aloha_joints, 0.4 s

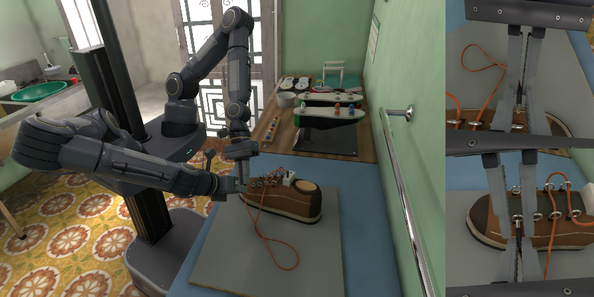R joints 34 55 40 110 7 11 55, 491 -39 106, 27 75 -60, 90 2 43, 5. L joints 0 45 17 115 17 -4 72, 484 -15 120, 37 -55 -75, -90 -3 -43, 14. Torso joints 512. Base. Camera 877 -568 672, -54 65 -53, 80 58 -11
[0.006, 0.789, 0.305, 2.003, 0.304, -0.064, 1.249, 0.13, 0.597, 0.968, 0.690, 1.919, 0.119, 0.190, 0.956, 0.05, 0.512, 0.000, 0.000, 0.000]

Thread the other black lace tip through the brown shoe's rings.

[-0.337, 0.706, -0.099, 2.031, 0.416, -0.013, 1.294, 0.13, 0.670, 1.118, 0.743, 1.831, 0.085, 0.255, 0.871, 0.00, 0.511, 0.000, 0.000, 0.000]
